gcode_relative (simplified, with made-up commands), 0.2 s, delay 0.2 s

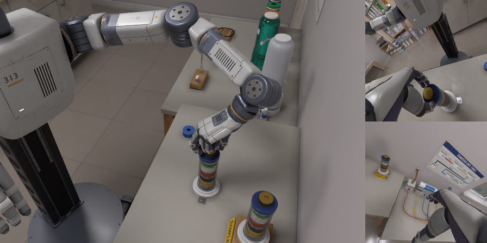R 472 -257 416, 0 0 -100, 100 0 0, 96, tips 15 -12 123, 21 106 124, 4 106 125, -13 107 122, -28 104 102. L 589 189 187, 0 1 -100, 73 68 1, 43, tips 15 -18 124, 24 -76 125, 7 -76 125, -10 -39 64, -22 -40 58. Base. Camera 843 -305 800, -42 60 -68, 81 58 1

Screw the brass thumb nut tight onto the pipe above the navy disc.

T2 G91 G1 X0.6 Y0.0 Z-0.3 A0.0 B0.2 C21.7 S43.4
